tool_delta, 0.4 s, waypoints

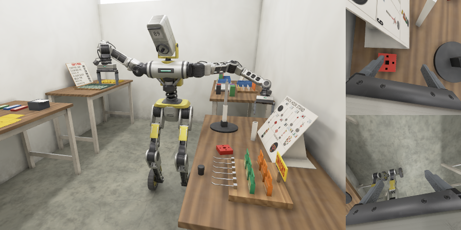R -416 207 1314, 0 100 0, -97 0 23, 110. L 623 437 1354, -18 88 -43, -93 -1 38, 99. Base. Camera 1277, 0 31 95, 100 1 0

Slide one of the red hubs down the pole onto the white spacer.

L430450523508495486500
